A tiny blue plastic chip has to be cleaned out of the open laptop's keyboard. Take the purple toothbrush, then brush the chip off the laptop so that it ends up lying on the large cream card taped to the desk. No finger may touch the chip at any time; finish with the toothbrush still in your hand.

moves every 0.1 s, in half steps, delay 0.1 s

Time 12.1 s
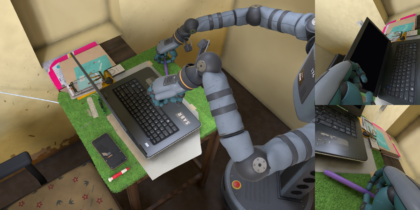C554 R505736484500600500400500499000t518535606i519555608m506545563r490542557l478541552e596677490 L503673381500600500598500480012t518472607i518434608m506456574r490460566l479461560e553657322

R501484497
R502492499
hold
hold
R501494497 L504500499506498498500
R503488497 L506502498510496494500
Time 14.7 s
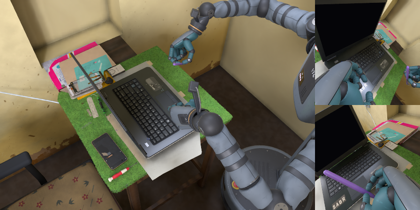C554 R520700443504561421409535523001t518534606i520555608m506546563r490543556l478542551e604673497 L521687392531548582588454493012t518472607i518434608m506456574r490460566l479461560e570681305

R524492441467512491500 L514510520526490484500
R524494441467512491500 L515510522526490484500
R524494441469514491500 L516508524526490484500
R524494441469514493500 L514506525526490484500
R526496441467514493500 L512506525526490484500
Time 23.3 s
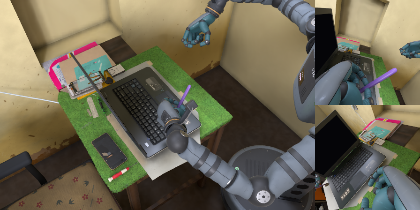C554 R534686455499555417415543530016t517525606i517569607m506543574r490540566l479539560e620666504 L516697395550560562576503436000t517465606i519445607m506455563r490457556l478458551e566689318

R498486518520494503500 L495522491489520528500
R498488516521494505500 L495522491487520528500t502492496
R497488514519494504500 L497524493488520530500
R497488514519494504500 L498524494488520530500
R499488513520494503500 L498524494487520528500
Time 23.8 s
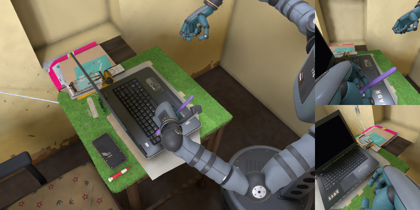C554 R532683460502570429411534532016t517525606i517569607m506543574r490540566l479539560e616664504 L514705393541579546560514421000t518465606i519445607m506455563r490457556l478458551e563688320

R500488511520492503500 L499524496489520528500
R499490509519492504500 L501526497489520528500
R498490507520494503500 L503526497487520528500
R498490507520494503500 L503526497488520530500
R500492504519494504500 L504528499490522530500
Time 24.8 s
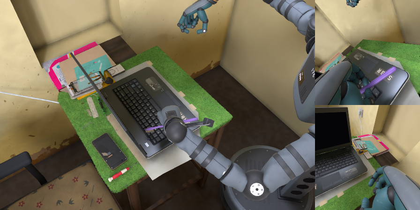C554 R531680466504592460406517529016t517525606i517569607m506543574r490540566l479539560e609660502 L512720391505598517517516403000t518465606i519445607m506455563r490457556l478458551e563689322

R502496499511496502500 L502510499
R502498499507498502500
L502502499
hold
hold
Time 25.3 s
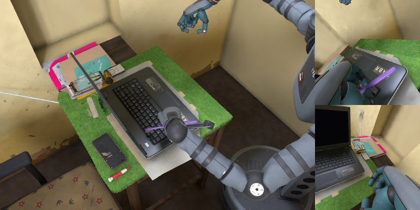C554 R531679466503595468405513528016t517525606i517569607m506543574r490540566l479539560e608659501 L512722391503599515515515402000t518465606i519445607m506455563r490457556l478458551e564690322

hold
hold
hold
R503498497
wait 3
L502506499498500501500
L504512499496500501500
L504522499496500501500
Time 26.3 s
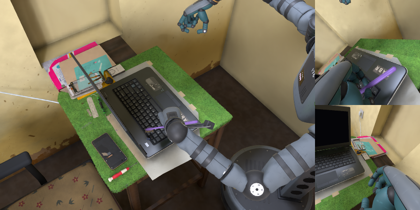C554 R531679466503594467405513528016t517525606i517569607m506543574r490540566l479539560e608659501 L512723391503599515515514402000t518465606i519445607m506455563r490457556l478458551e564690322

L504526499496500501500
L503522501
L504514499
L504508488500502500500
L505502479501504502500
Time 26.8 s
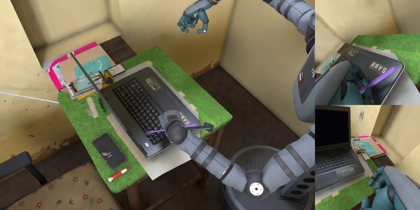C554 R531679466503594467405513528016t517525606i517569607m506543574r490540566l479539560e608659501 L513728391502599512515512402000t518465606i519445607m506455563r490457556l478458551e565692323

L503500486501496502500
L499498498500484500500
L497498508500476500500
L495500515500470500500
L492500518500468500500e502502499
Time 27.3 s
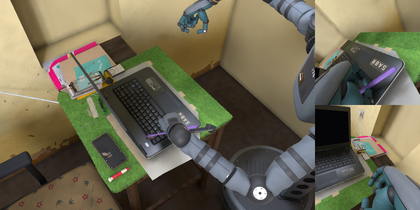C554 R531679466503594467405513528016t517525606i517569607m506543574r490540566l479539560e608659501 L512729389501599512523512403000t518465606i519445607m506455563r490457556l478458551e567693320

L492498518500466500500
L491498514500468500500
L492500514502472499500
L497500508503484501500
hold
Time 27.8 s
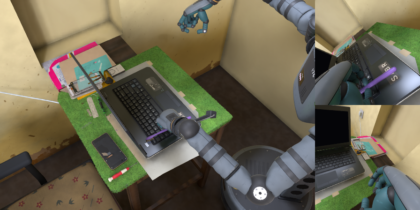C554 R531679466503594467405513528016t517525606i517569607m506543574r490540566l479539560e608659501 L509729394498599512551512415000t518465606i519445607m506455563r490457556l478458551e568694320

L501498497
hold
L501498497500498500500
L501500497498490501500
L501500497498484501500
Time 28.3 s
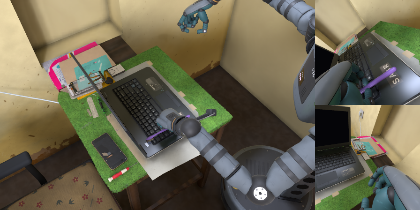C554 R531679466503594467405513528016t517525606i517569607m506543574r490540566l479539560e608659501 L509729394496599512554512417000t518465606i519445607m506455563r490457556l478458551e568694320

L507500491500488500500
L514500482
L517500478500504500500
L518500476500506500500
L517500476
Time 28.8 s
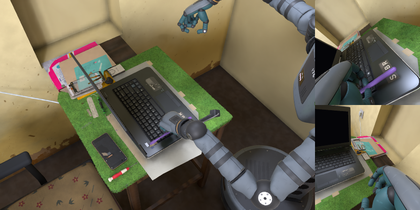C554 R531679466503594467405513528016t517525606i517569607m506543574r490540566l479539560e608659501 L512729390496599512558512419000t518465606i519445607m506455563r490457556l478458551e570695317

L514498480500502500500
L511498483499502498500
L512500487
L510500487
L508500488
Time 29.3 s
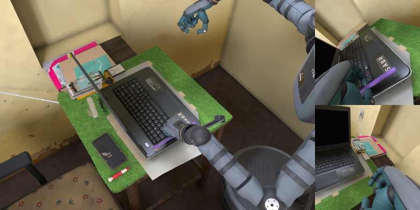C554 R531679466503594467405513528016t517525606i517569607m506543574r490540566l479539560e608659501 L515729386497599511557511419000t518465606i519445607m506455563r490457556l478458551e573694312

L507500491
L506498493
L503494497
L500488500
L498476505
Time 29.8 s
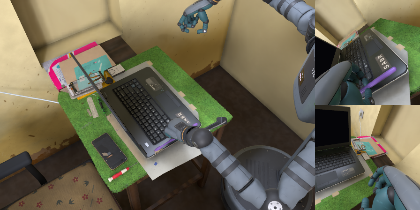C554 R531679466503594467405513528016t517525606i517569607m506543574r490540566l479539560e608659501 L516729384497599512557511419000t518465606i519445607m506455563r490457556l478458551e575693310

L497468508
L495462508
L497464508
L498470507
L498478505
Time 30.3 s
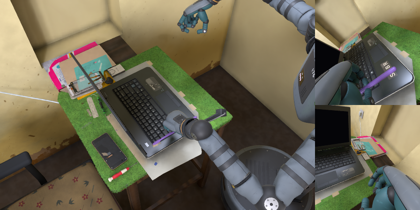C554 R531679466503594467405513528016t517525606i517569607m506543574r490540566l479539560e608659501 L514720386497599511557511419000t518465606i519445607m506455563r490457556l478458551e571691312

hold
L502496499
hold
hold
L502500499
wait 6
Lt501492497i502509494
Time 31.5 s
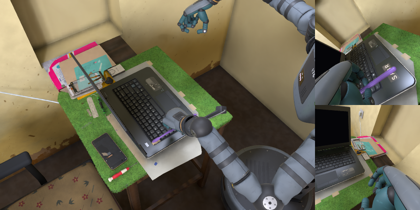C554 R531679466503594467405513528016t517525606i517569607m506543574r490540566l479539560e608659501 L514718387497599511557511419000t518465606i519445607m506455563r490457556l478458551e570690312

L502498499501500502500
hold
hold
hold
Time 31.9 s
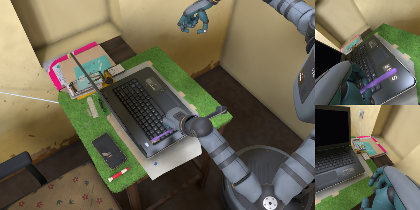C554 R531679466503594467405513528016t517525606i517569607m506543574r490540566l479539560e608659501 L514718387496599512557512419000t518466607i520445607m506455563r490457556l478458551e570690312

hold
hold
hold
hold
hold
hold
hold
hold
Lt501491496i501508496
L502500499
hold
hold
hold
hold
hold
hold
hold
hold
hold
hold
hold
hold
hold
Lt502490495
hold
hold
hold
hold
hold
hold
hold
hold
hold
hold
hold
hold
hold
hold
hold
Lt502490495i500507497
hold
hold
hold
hold
hold
hold
hold
hold
hold
hold
hold
hold
hold
hold
hold
hold
hold
hold
hold
hold
hold
hold
hold
Lt501491495i502508495
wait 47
Lt502491496
done
